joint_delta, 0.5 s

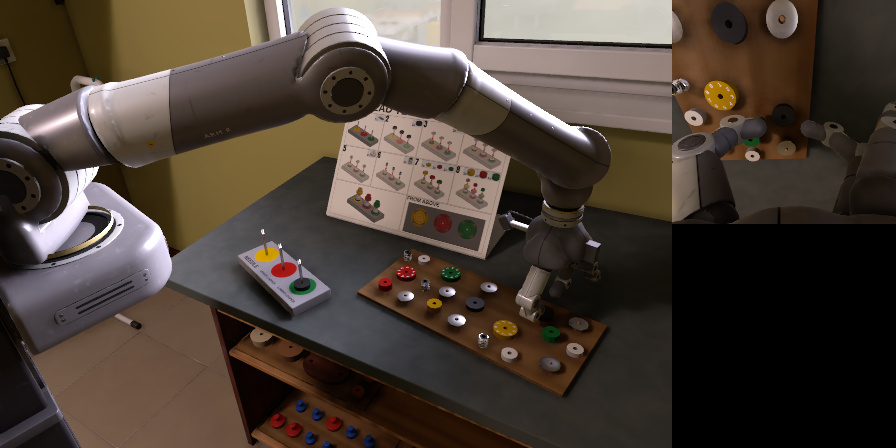R joints 41 73 19 54 -40 66 -40, 670 -382 795, 0 1 -100, 100 0 0, 41, tips 0 -34 157, 30 124 158, 0 31 160, -30 119 162. Torso joints 800. Camera -31 -678 1406, 54 66 -51, 74 -67 -9

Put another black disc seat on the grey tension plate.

R498509498502502482510501t500500500i500501499m500500500r500506494
